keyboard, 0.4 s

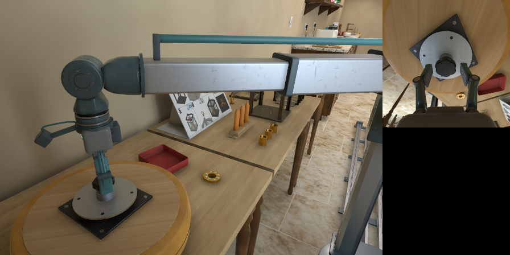R -192 331 453, 1 100 0, -44 0 90, 62. Base. Camera 1270, 0 41 91, 100 0 0

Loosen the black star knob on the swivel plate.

> f3 x26
